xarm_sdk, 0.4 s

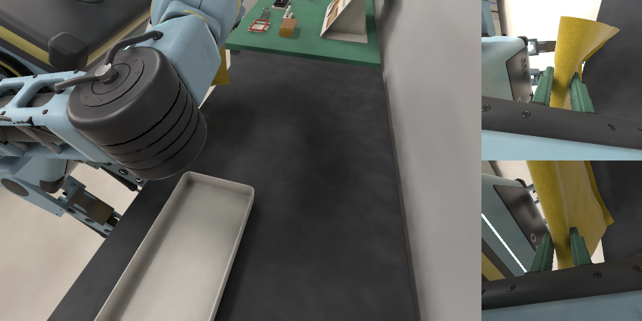R 283 10 176, -47 9 -88, 86 -19 -48, 24. L 315 152 176, -46 9 -88, 86 -19 -47, 24. Camera 522 -499 444, -11 69 -71, 98 17 1
right.set_servo_cartesian([283.0, 10.3, 176.4, -151.5, 0.4, 78.0])
right.set_gripper_position(187)
left.set_servo_cartesian([314.6, 152.3, 175.6, -151.9, 0.4, 77.7])
left.set_gripper_position(187)

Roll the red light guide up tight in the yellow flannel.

right.set_servo_cartesian([225.6, 21.7, 132.9, -143.4, 0.0, 78.3])
right.set_gripper_position(0)
left.set_servo_cartesian([258.1, 165.7, 132.0, -144.1, 0.2, 77.7])
left.set_gripper_position(0)
